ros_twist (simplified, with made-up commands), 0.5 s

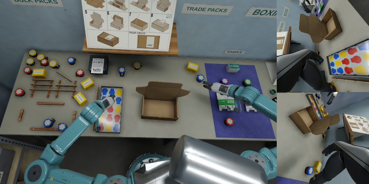R 476 -357 180, 44 -23 -87, 52 86 3, 86, tips 16 -4 124, 21 97 126, 5 98 125. L 478 280 187, 39 33 -86, -45 88 14, 85, tips 15 3 124, 21 -97 125, 4 -97 125. Base. Camera 132 192 1095, 39 -11 -92, -17 -98 5

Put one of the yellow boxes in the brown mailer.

right_twist: {linear: {x: 0.001, y: 0.001, z: -0.095}, angular: {x: 0.00, y: 0.00, z: 0.00}}
right_gripper: {position: 0.086}
right_thumb: {thumb_x: 0.000, thumb_y: 0.000, thumb_z: 0.000}
right_index: {index_x: 0.000, index_y: 0.000, index_z: 0.000}
right_middle: {middle_x: 0.000, middle_y: 0.000, middle_z: 0.000}
left_twist: {linear: {x: -0.001, y: 0.000, z: -0.095}, angular: {x: 0.00, y: 0.01, z: 0.00}}
left_gripper: {position: 0.085}
left_thumb: {thumb_x: 0.000, thumb_y: 0.000, thumb_z: 0.000}
left_index: {index_x: 0.000, index_y: 0.000, index_z: 0.000}
left_middle: {middle_x: 0.000, middle_y: 0.000, middle_z: 0.000}
cmd_vel: {linear: {x: 0.000, y: 0.000}, angular: {z: 0.000}}
